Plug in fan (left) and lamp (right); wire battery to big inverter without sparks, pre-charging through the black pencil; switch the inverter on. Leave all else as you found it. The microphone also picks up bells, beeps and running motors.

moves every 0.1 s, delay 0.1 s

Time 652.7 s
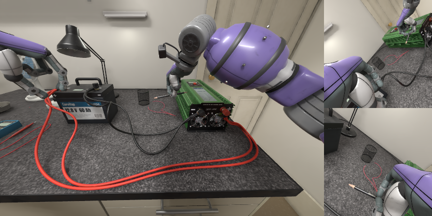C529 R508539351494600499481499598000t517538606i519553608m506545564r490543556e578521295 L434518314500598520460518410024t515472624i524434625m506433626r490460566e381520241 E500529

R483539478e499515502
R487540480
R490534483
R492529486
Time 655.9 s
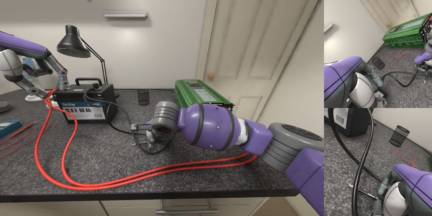C529 R487584335484599496478500598006t517532606i518562608m506543569r490541561e574546296 L434518314500598520460518410024t515472624i524434625m506433626r490460566e381520241 E500529

Rm500500502
Rm500500502
hold
hold
R500487500
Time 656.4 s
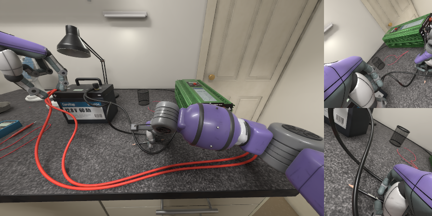C529 R487584335484599496478500598006t517532606i518562608m506543574r490540566e574546296 L434518314500598520460518410024t515472624i524434625m506433626r490460566e381520241 E500529

R500473500t500497500i499503499
R502459502502501499500t500492501i499507499
R505451505504501499500e500471503
R510449511507502499500t500496500e504470501
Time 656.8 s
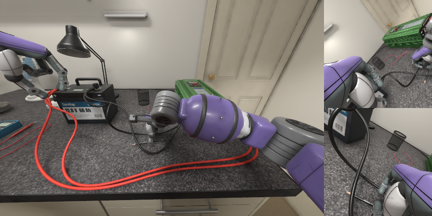C529 R487574336484599497479499598011t517528607i517565607m506543574r490540566e574541297 L434518314500598520460518410024t515472624i524434625m506433626r490460566e381520241 E500529

R515451517511504499500e505472499
R518453520513504499500
R519455522514504498500
R519456523515505498500
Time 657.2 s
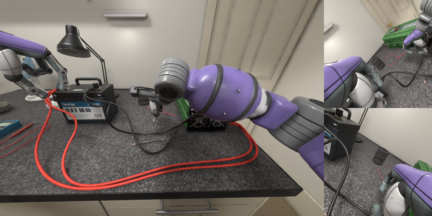C529 R493553343486598512483485597017t517524607i517569607m506543574r490540566e576529297 L434518314500598520460518410024t515472624i524434625m506433626r490460566e381520241 E500529

R519457523515505499500
R523460526515505499500e511484494
R526468530513504498500
R531479535511503498500
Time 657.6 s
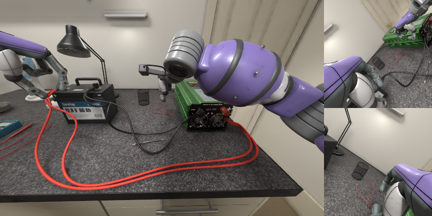C529 R502535354489593534489465593017t517524607i517569607m506543574r490540566e579522295 L434518314500598520460518410024t515472624i524434625m506433626r490460566e381520241 E500529

R534491539509503499500
R536499541507502500500
R536501541507502500500e512507495
R536502540507502500500
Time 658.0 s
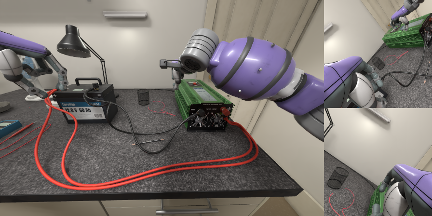C529 R515529371492588546492453588017t517524607i517569607m506543574r490540566e585523293 L434518314500598520460518410024t515472624i524434625m506433626r490460566e381520241 E500529

R536502541507502499500
R536502541506502499500
R536502541506502500500
R536502541507502500500
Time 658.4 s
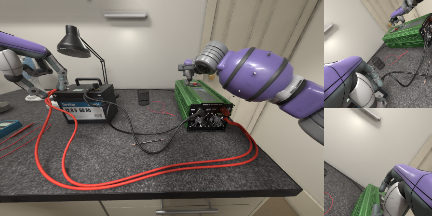C529 R530529389494584554494445584017t517524607i517569607m506544574r490540566e587526292 L434518314500598520460518410024t515472624i524434625m506433626r490460566e381520241 E500529

R535501540507502499500e493501503
R531501536506502499500
R529500534506502500500
R522501527505501500500
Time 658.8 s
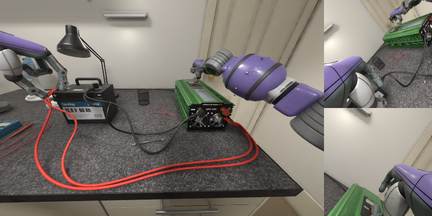C529 R545530406497579561496438579017t517524607i517569607m506544574r490540566e584527294 L434518314500598520460518410024t515472624i524434625m506433626r490460566e381520241 E500529

R518501521504501500500
R509500511
hold
hold
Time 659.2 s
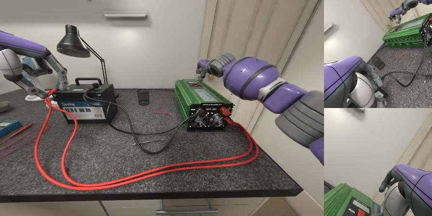C529 R553530415497576565497435576017t517524607i517569607m506544574r490540566e578527296 L434518314500598520460518410024t515472624i524434625m506433626r490460566e381520241 E500529

hold
Ri500501501
Rt513507503i499509505m499500505r500500501
Rt535523501i500531509m498511531r500499516
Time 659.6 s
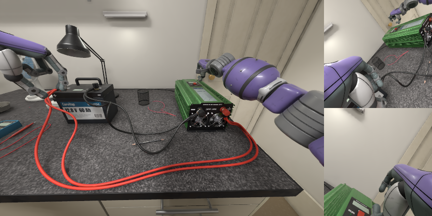C529 R553530415497575566497434575017t518525607i517570608m506543575r490540566e578527296 L434518314500598520460518410024t515472624i524434625m506433626r490460566e381520241 E500529

Rt546542490i504556500m497554550r497525548
Rt535555475i508556489m498597528r493577546
Rt508556466i509539482m500595493r493597515
Rt490540475i506514490m501556476r496573487
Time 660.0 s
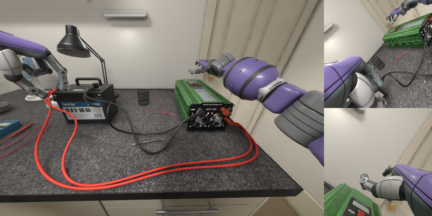C529 R553530415497575566497434575037t570574594i522632608m503618624r485590621e578527296 L434518314500598520460518410024t515472624i524434625m506433626r490460566e381520241 E500529

Rt490518487i503506494m501512491r499531483
Rt495502500i498493507m500492506r500510492
Rt497485510i491463524m499454521r501480512
Rt489471514i490429527m500412501r504429513
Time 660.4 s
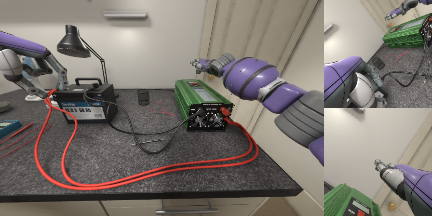C529 R553530415497575566497434575024t559600577i524636605m504642612r483641602e578527296 L434518314500598520460518410024t515472624i524434625m506433626r490460566e381520241 E500529

Rt476460508i495422514m502413467r507404479
Rt468459496m503446453r506429452
Rt477471493i502477497m502483469r504473454
Rt487485496i500494499m501497490
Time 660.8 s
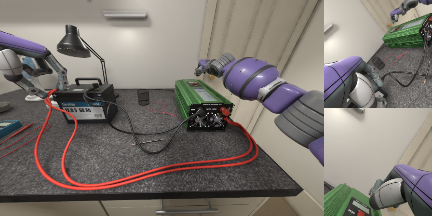C529 R553530415497575566497434575000t530555585i517554626m506545584r490541579e578527296 L434518314500598520460518410024t515472624i524434625m506433626r490460566e381520241 E500529

Rt495494497m500499494r500500493
R500501501t497498499i500498499m500500495
R499505503t498498498i501497499
R498510506i500497499r500500499
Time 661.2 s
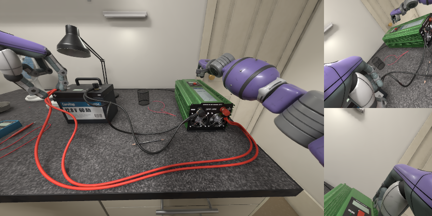C529 R553530415497575566497434575000t522545581i517550625m506544575r490540567e578527296 L434518314500598520460518410024t515472624i524434625m506433626r490460566e381520241 E500529

R497516510i500497499
R496520511i500499500
R498519507
R499513502
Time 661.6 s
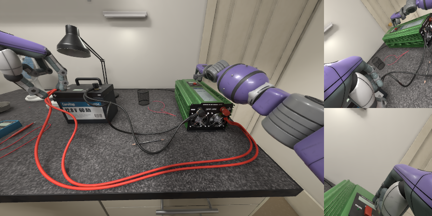C529 R551538419497576565497434575000t521544580i517548625m506544574r490540566e572530298 L434518314500598520460518410024t515472624i524434625m506433626r490460566e381520241 E500529

R500507500
hold
hold
hold
hold
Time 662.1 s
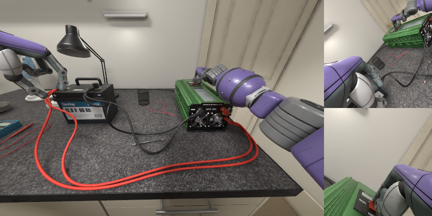C529 R551540419497575566497434575000t521544580i517548625m506544574r490540566e572531298 L434518314500598520460518410024t515472624i524434625m506433626r490460566e381520241 E500529

R500500500
R500502500
R500505500
R500506500
R500506500
R500507500
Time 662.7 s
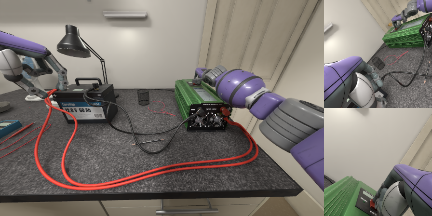C529 R551541419497575566497434575000t521544580i517548625m506544574r490540566e573532298 L434518314500598520460518410024t515472624i524434625m506433626r490460566e381520241 E500529

R501509501
R501511502i500498499
R501512502i501497499
R501507501i501496499
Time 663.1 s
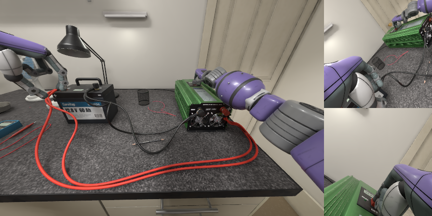C529 R551542419497575566497434575000t521544580i517551626m506544574r490540566e573533298 L434518314500598520460518410024t515472624i524434625m506433626r490460566e381520242 E500529

R501504501
R501502502i500496499
R500500501i501493498
R500498500i501493498
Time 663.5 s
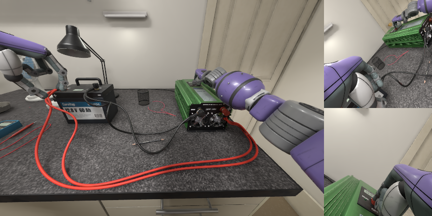C529 R551542419497575566497434575000t521544580i517551625m506544574r490540566e573533298 L434518314500598520460518410024t515472624i524434625m506433626r490460566e381520241 E500529

R501496500
R501495500
R500494500i500497499
R499494500i500499500
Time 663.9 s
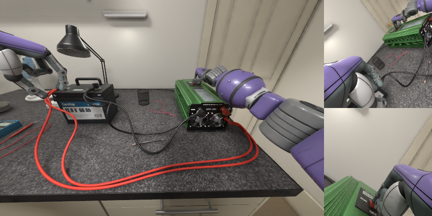C529 R551541419497575566497434575000t521544580i518545623m506544574r490540566e573532298 L434518314500598520460518410024t515472624i524434625m506433626r490460566e381520241 E500529

R500494500i500501501
R500494500i500502501
R500493500i499503501
R500494500
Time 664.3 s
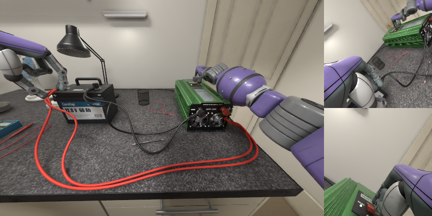C529 R551538419497575566497434575000t521544580i518545624m506544574r490540566e572530298 L434518314500598520460518410024t515472624i524434625m506433626r490460566e381520241 E500529

R500494500
R500495500
R500495500
R500496500
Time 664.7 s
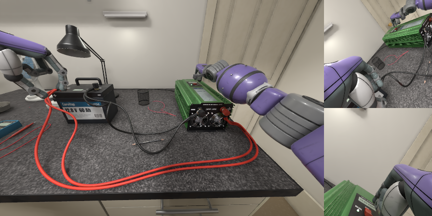C529 R551536419497575566497434575000t521544580i517547624m506544574r490540566e572529298 L434518314500598520460518410024t515472624i524434625m506433626r490460566e381520241 E500529

hold
hold
hold
hold
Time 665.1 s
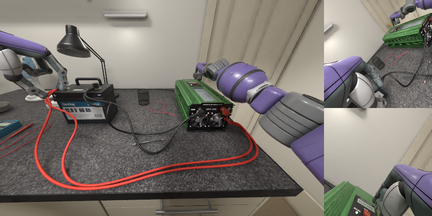C529 R551535419497575566497434575000t521544580i517547624m506544574r490540566e571528298 L434518314500598520460518410024t515472624i524434625m506433626r490460566e381520241 E500529

hold
hold
hold
hold
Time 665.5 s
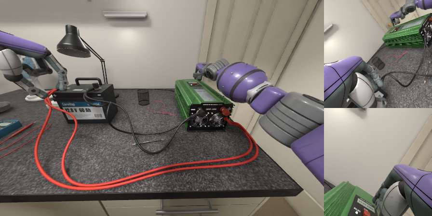C529 R551535419497575566497434575000t521544580i517547624m506544574r490540566e571528298 L434518314500598520460518410024t515472624i524434625m506433626r490460566e381520241 E500529

hold
hold
hold
hold
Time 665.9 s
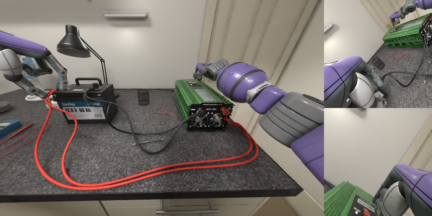C529 R551535419497575566497434575000t521544580i517547624m506544574r490540566e571528298 L434518314500598520460518410024t515472624i524434625m506433626r490460566e381520241 E500529

hold
hold
hold
hold
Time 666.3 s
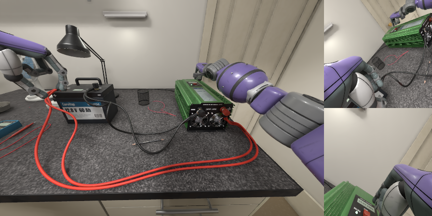C529 R551535419497575566497434575000t521544580i517547624m506544574r490540566e571528298 L434518314500598520460518410024t515472624i524434625m506433626r490460566e381520241 E500529

hold
hold
hold
hold
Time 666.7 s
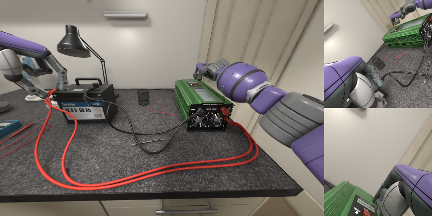C529 R551535419497575566497434575000t521544580i517547624m506544574r490540566e571528298 L434518314500598520460518410024t515472624i524434625m506433626r490460566e381520241 E500529

hold
hold
hold
hold
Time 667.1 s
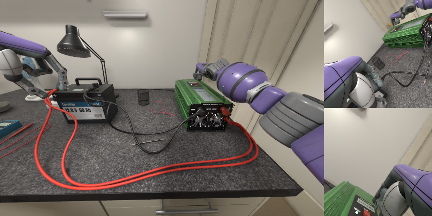C529 R551535419497575566497434575000t521544580i517547624m506544574r490540566e571528298 L434518314500598520460518410024t515472624i524434625m506433626r490460566e381520241 E500529

hold
hold
hold
hold
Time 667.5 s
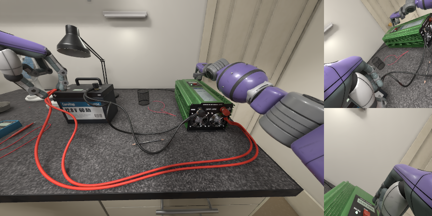C529 R551535419497575566497434575000t521544580i517547624m506544574r490540566e571528298 L434518314500598520460518410024t515472624i524434625m506433626r490460566e381520241 E500529

hold
hold
hold
hold
